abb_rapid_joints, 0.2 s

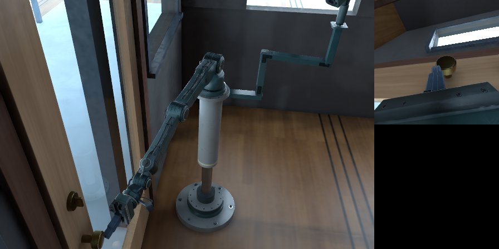R joints 17 92 25 -1 -19 87, 837 -252 870, 95 -28 -14, 15 1 99, 0. Camera 1438 91 1819, -78 -11 -62, -15 99 0
MoveAbsJ [17.0,92.0,25.3,-0.8,-19.2,86.8], vmax, fine, tool0;
g_MoveTo 0.0;

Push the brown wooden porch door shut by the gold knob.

MoveAbsJ [17.0,92.1,24.8,-0.8,-18.5,86.8], vmax, fine, tool0;
g_MoveTo 0.2;
